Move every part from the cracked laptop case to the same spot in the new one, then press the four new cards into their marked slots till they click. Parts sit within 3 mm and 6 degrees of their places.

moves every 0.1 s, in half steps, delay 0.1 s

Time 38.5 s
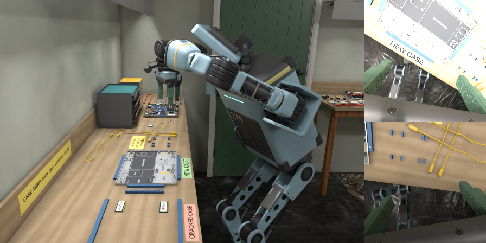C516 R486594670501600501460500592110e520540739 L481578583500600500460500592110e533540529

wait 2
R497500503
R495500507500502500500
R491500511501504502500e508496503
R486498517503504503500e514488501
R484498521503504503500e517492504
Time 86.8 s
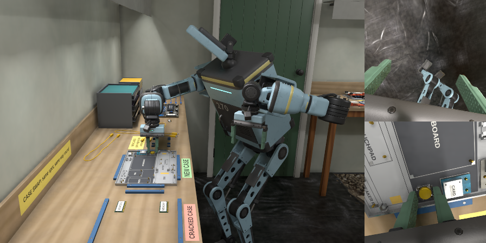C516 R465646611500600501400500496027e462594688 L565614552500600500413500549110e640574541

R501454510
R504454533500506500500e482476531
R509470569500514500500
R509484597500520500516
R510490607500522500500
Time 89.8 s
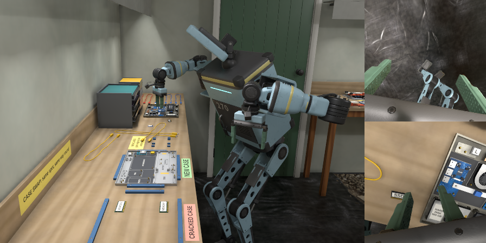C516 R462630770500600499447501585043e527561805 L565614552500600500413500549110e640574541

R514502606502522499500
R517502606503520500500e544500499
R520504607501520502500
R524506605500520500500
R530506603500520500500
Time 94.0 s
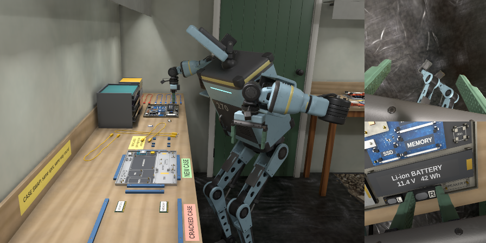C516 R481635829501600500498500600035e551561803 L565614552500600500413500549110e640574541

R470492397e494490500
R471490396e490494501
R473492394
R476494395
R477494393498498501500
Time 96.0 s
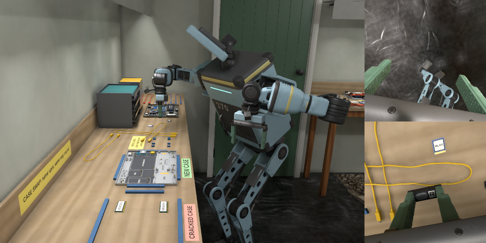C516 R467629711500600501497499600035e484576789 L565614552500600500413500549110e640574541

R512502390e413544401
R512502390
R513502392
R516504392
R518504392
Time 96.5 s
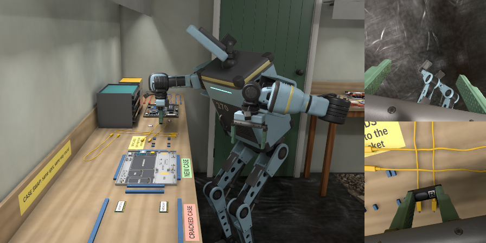C516 R470630681500600501497499600035e461589759 L565614552500600500413500549110e640574541

R521504392e466502387
R521504392e473484391
R523504394e485492390
R527506396e494502392
R527506396e504506394
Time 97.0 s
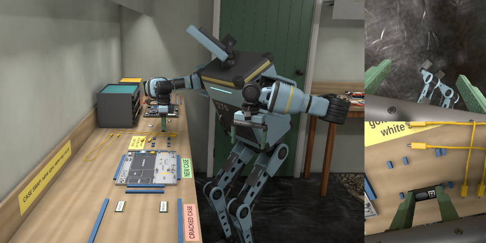C516 R476631652500600501497499600035e453590727 L565614552500600500413500549110e640574541

R527506396
R530506396
R532506396497498500500
R532508399
R532510405
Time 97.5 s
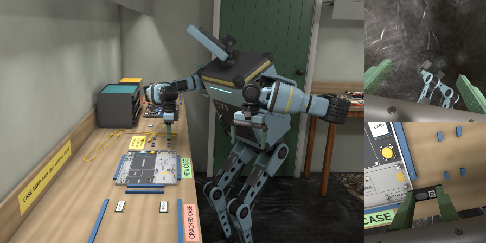C516 R484633623500600501497499600035e457591697 L565614552500600500413500549110e640574541

R526516423e531496432
R520524443
R509524471
R502522490500500500500
R499514498
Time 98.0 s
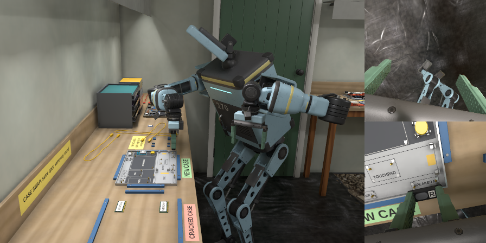C516 R490638607500600500497500600035e465592680 L565614552500600500413500549110e640574541

hold
hold
hold
R500508500
R500518500
R500522500
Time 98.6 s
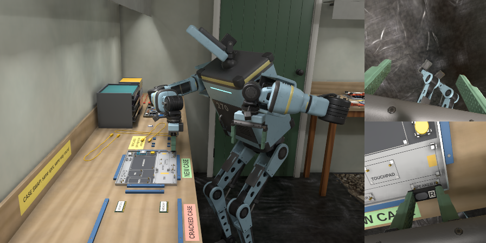C516 R490641607500600501497499600035e466593680 L565614552500600500413500549110e640574541

R498518501
R498516501
R500514500
R500512500
R500510500
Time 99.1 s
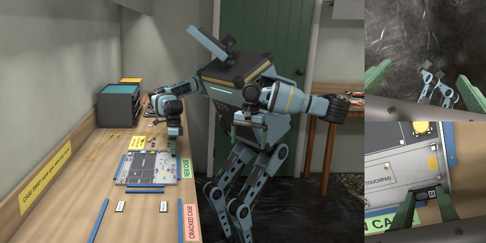C516 R490645607500600501497499600035e466596680 L565614552500600500413500549110e640574541

R500506500
hold
hold
R500502500500500500510
R500502500500500500508
hold
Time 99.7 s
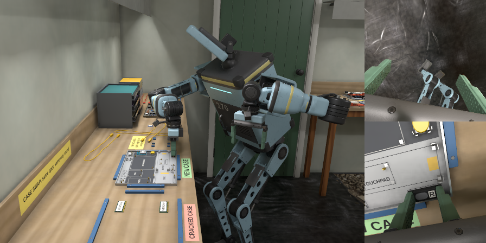C516 R490646607500600501497499600044e466596680 L565614552500600500413500549110e640574541

hold
R500492500
R500482500
R500466503
R499452508
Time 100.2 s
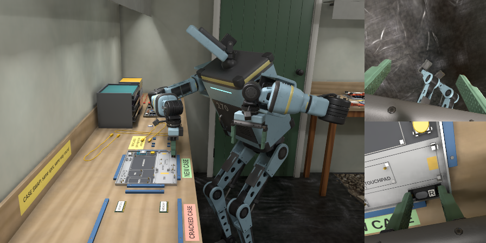C516 R490645607500600501497499600043e466596680 L565614552500600500413500549110e640574541

R492456533
R483470570e465486561
R477484596500500500483
R476490605
R477492606
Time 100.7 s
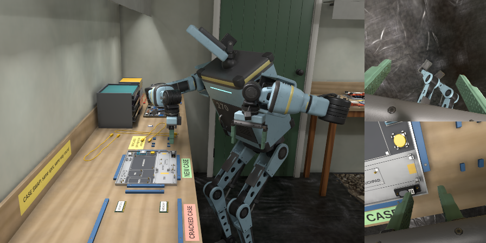C516 R486635621499600500496500600035e459592692 L565614552500600500413500549110e640574541

R476490605
R475492606e482492605
R476492605
R477492606
R476494607
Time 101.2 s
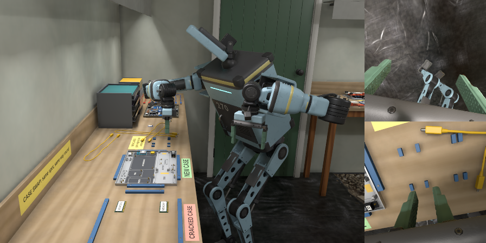C516 R480633650499600500496500600026e453591721 L565614552500600500413500549110e640574541

R476494605
R476494605
R476496605
R475496606
R475496606
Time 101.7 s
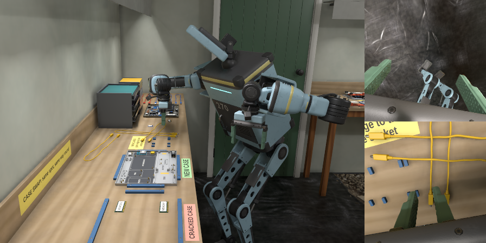C516 R473631679500600500496500600026e459588753 L565614552500600500413500549110e640574541

R475496606500502500500
R476496605
R476496605
R476498607
R476498607
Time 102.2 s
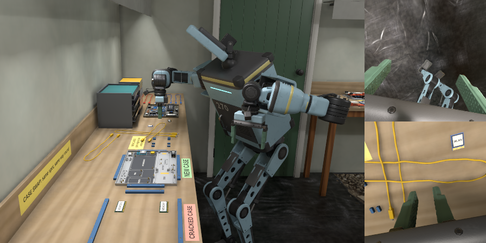C516 R466630707500600499497501600026e478579784 L565614552500600500413500549110e640574541

R476498605e592460558
R475500606e590466547
R476500605e584472536
R477500606e576474527
R475502606e568476521
